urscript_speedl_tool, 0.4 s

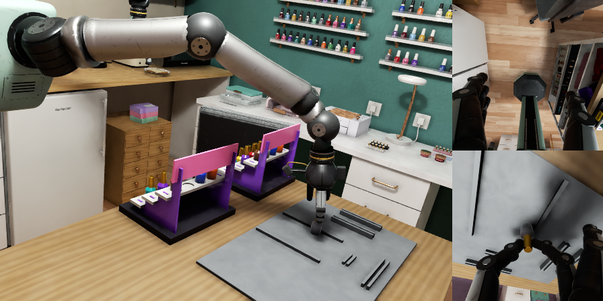R 308 473 905, 17 98 -4, 18 1 98, 9, tips 0 -14 145, 23 92 137, 0 13 146, -23 95 135. L -313 239 1541, 0 100 0, 79 0 -62, 126, tips 0 76 145, 23 -74 147, 0 -74 147, -23 -74 147. Base. Camera 1397, 5 34 94, 99 -14 0

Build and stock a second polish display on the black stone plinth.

speedl(in_tool([0.000, 0.000, -0.006, 0.00, 0.00, 0.00]), a=5) # right
rq_move(255) # right
set_thumb([0.000, 0.000, 0.000]) # right
set_index([0.000, -0.020, 0.010]) # right
set_middle([0.000, 0.000, 0.000]) # right
set_ring([0.000, -0.020, 0.012]) # right
speedl(in_tool([0.000, 0.000, 0.000, 0.00, 0.00, 0.00]), a=5) # left
rq_move(0) # left
set_thumb([0.000, 0.000, 0.000]) # left
set_index([0.000, 0.000, 0.000]) # left
set_middle([0.000, 0.000, 0.000]) # left
set_ring([0.000, 0.000, 0.000]) # left
set_base([0.000, 0.000, 0.000])
